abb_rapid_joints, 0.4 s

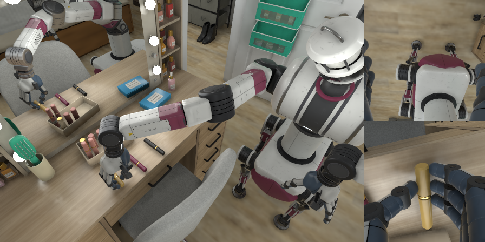R joints 138 -5 -62 51 -113 74 145, 818 -421 43, 16 0 -99, 98 -11 16, 12, tips 0 -16 145, 23 14 147, 0 14 147, -23 14 147. L joints 153 35 69 136 106 71 4, 457 112 44, 0 0 -100, 0 -100 0, 126, tips 0 76 145, 23 -74 147, 0 -74 147, -23 -74 147. Torso joints 44. Camera 964 9 778, -51 -44 -74, -66 75 0
T_ROB_R: MoveAbsJ [137.8,-4.7,-62.1,50.6,-113.4,73.5,145.5], vmax, fine, tool0;
T_ROB_R: g_MoveTo 12.5;
T_ROB_R: Set_thumb [0.0,-16.2,144.7];
T_ROB_R: Set_index [23.0,14.1,146.6];
T_ROB_R: Set_middle [0.0,13.9,146.7];
T_ROB_R: Set_ring [-23.0,14.2,146.8];
T_ROB_L: MoveAbsJ [152.6,35.2,68.8,136.1,105.9,70.9,3.6], vmax, fine, tool0;
T_ROB_L: g_MoveTo 126.1;
T_ROB_L: Set_thumb [0.0,75.7,144.9];
T_ROB_L: Set_index [23.0,-74.1,146.5];
T_ROB_L: Set_middle [0.0,-74.1,146.5];
T_ROB_L: Set_ring [-23.0,-74.1,146.5];
Set_torso [43.5];

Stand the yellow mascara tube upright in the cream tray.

T_ROB_R: MoveAbsJ [147.1,-5.8,-58.7,68.6,-104.4,65.6,140.8], vmax, fine, tool0;
T_ROB_R: g_MoveTo 0.0;
T_ROB_R: Set_thumb [0.0,-5.1,140.1];
T_ROB_R: Set_index [23.0,8.9,144.4];
T_ROB_R: Set_middle [0.0,8.0,144.9];
T_ROB_R: Set_ring [-23.0,8.2,144.8];
T_ROB_L: MoveAbsJ [152.5,35.2,68.7,136.1,105.8,70.9,3.6], vmax, fine, tool0;
